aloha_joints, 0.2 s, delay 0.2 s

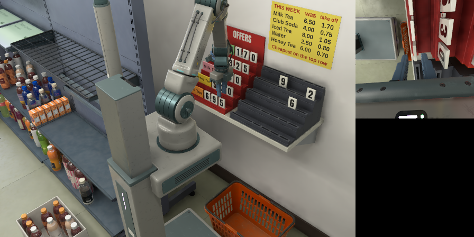R joints -9 31 18 121 -18 31 -54, 449 171 109, 0 -1 -100, 100 8 0, 25. Torso joints 576. Base. Camera -551 -884 1016, 46 67 -58, 79 -61 -7
[-0.155, 0.534, 0.312, 2.113, -0.319, 0.541, -0.945, 0.23, 0.576, 0.000, 0.000, 0.000]

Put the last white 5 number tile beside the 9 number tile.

[-0.101, 0.316, 0.402, 2.223, -0.216, 0.638, -0.987, 0.61, 0.576, 0.000, 0.000, 0.000]
